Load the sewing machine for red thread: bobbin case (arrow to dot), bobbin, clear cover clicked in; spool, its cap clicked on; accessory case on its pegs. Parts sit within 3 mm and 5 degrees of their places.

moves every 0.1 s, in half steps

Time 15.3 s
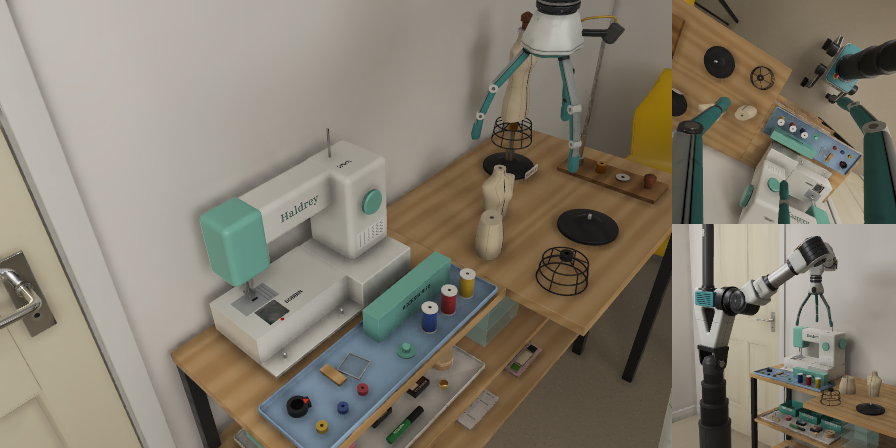C537 R573619462500600500431500428175t500404700i583548700m417548700e660535446

R500498496
B505501500
B518502500
B532503500
B537504500
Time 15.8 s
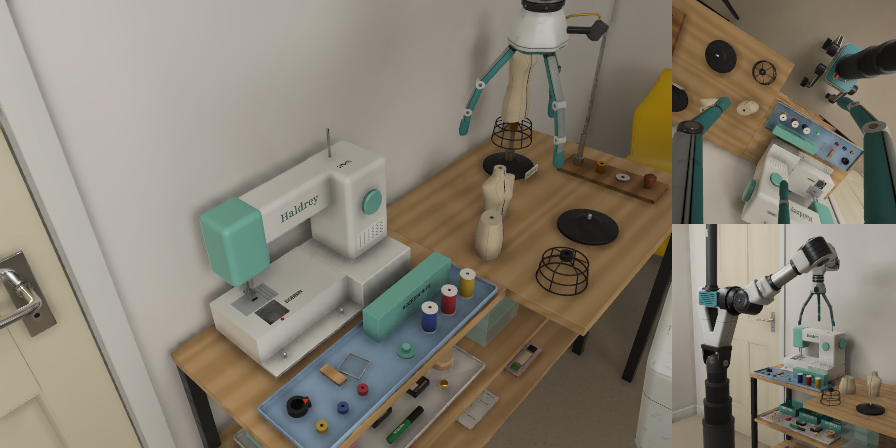C537 R566619467500600500431500428175t500404700i583548700m417548700e655535450

B531504500
B516502500
hold
hold
hold
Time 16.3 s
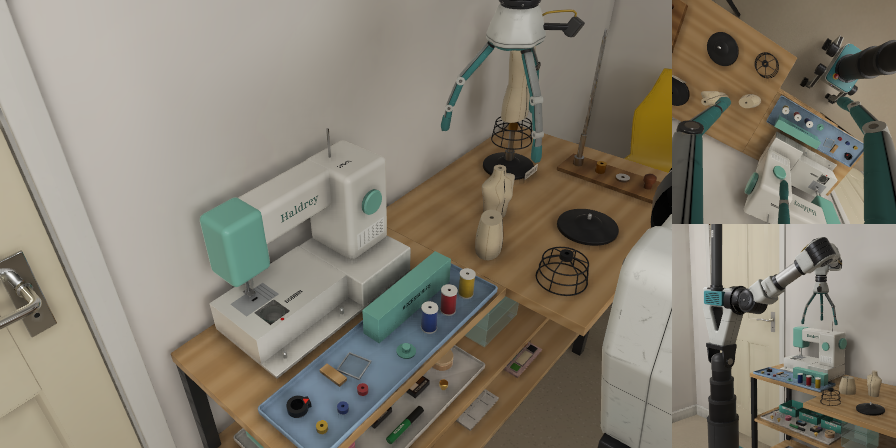C537 R562619470500600500431500428175t500404700i583548700m417548700e649535455

hold
hold
hold
hold
hold
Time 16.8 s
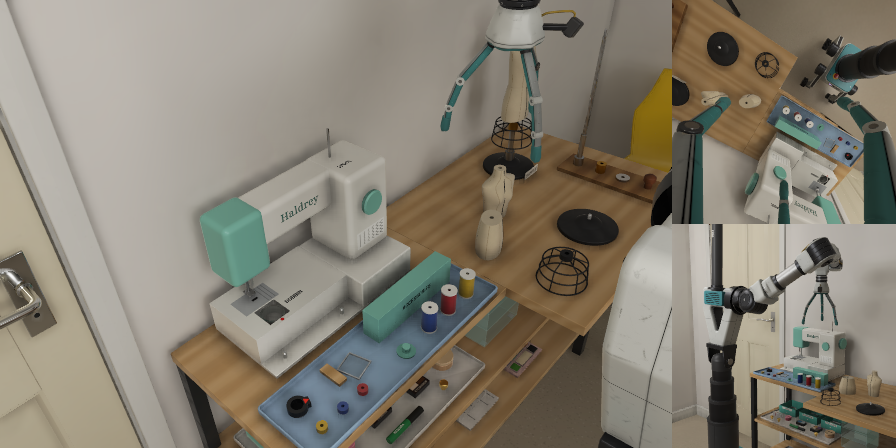C537 R562619471500600500431500428175t500404700i583548700m417548700e649535455

R510508496500498500500t500503500i498499500m502499500
R524522493500496500500t500508500i493496500m507496500
R552548492500490500500t500512500i490494500m510494500
R576570491500486500500t500511500i490495500m510495500
R584580488500482500500t500511500i491495500m509495500
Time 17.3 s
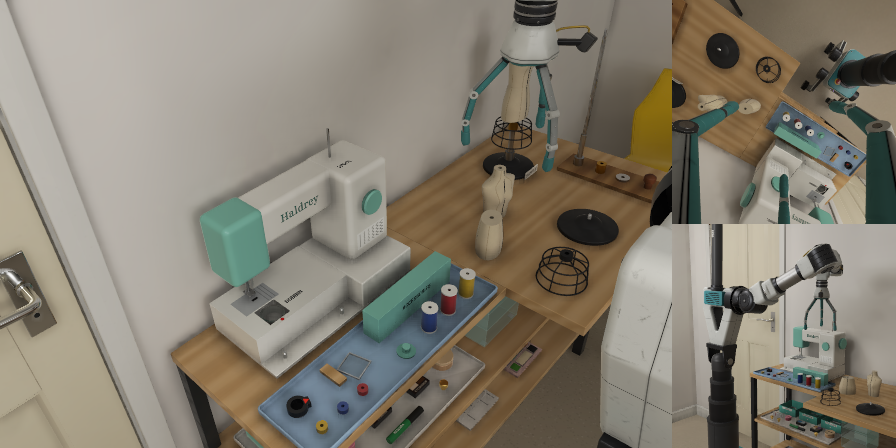C537 R570627470500600500435500424151t500418700i571541700m429541700e655542455

R582580488500480500500t500511500i491495500m509495500
R576576489500480500500t500511500i491494500m509494500
R571574487502478498500t500511500i491494500m509494500e571592481
R571576485502476498500t500511500i491494500m509494500e560524455
R573576485502474498500t500511500i490495500m510495500e547466438
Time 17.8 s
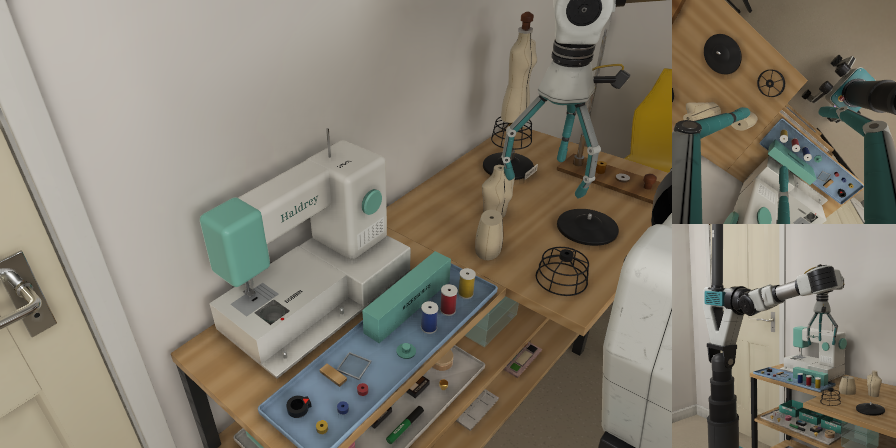C537 R585643469500600500447500415115t500437700i556532700m444532700e671562453

R569582481500472498500t500511500i490495500m510495500e543468442
R557590473500464500500t500511500i490495500m510495500e534490458
R520594461500458500500t500511500i490494500m510494500
R468586447500450500500t500512500i490494500m510494500
R425568439500450500500t500512500i490494500m510494500
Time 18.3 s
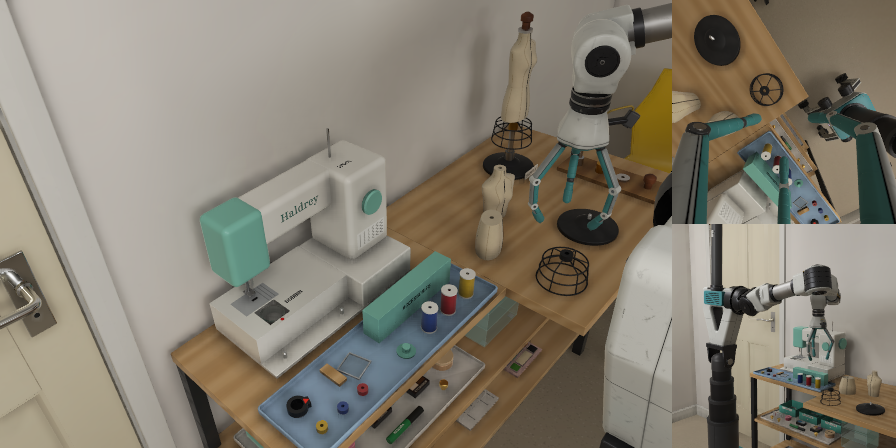C537 R590660462500600500471500404078t500456700i540523700m460523700e676562449

R403550440500456498500t500512500i490494500m510494500
R399536447500462500500t500511500i489494500m511494500e424744582
R398528449500466500500t500506500i491495500m509495500e399728569
R381528443502462500500t500504500i495497500m505497500e363692562
R363530434502456500500t500506498i494496498m506496498e333654560
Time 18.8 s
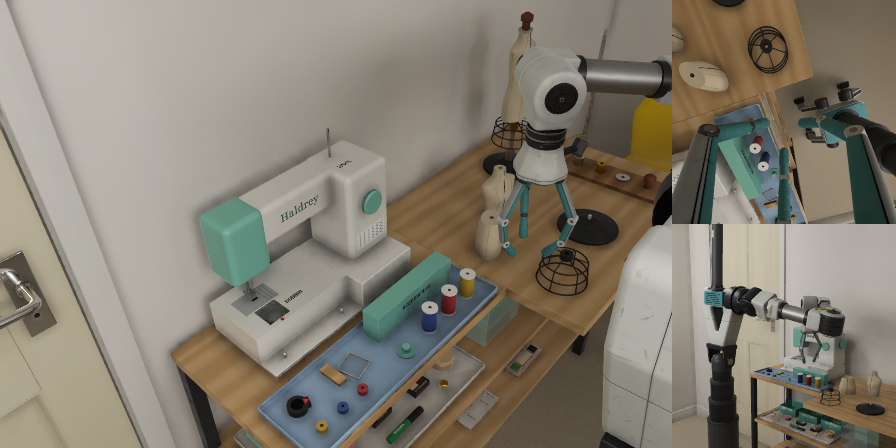C537 R570668452500600499498499400049t500469700i527516700m473516700e659606465

R346534427502452500500t500501500i499499500m501499500e314608557
R340536423500448500500t500499500e310564551
R340538421500446500500e312528543
R342540421500446500500e315516528
R342540421502448502500e318504514
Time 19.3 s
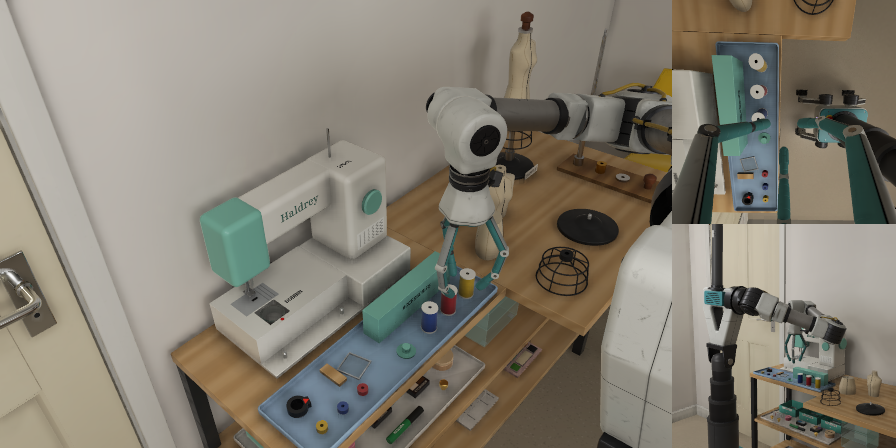C537 R542675439501600499529499404048t500470699i526515700m474515700e620621475

R344540421502450502500e324510498
R344540423502452502500
R342540423500452502500
R342540423500454502500
R342540423500456502500
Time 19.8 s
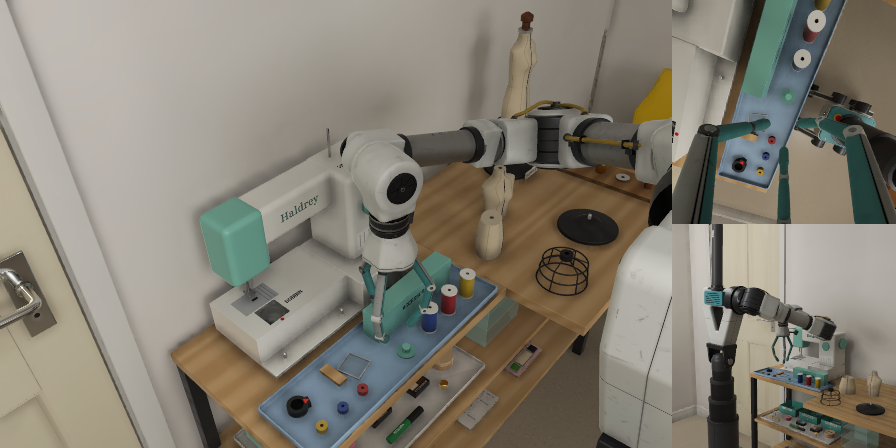C537 R508684423501600500561499421048t500470699i526515700m474515700e584625471

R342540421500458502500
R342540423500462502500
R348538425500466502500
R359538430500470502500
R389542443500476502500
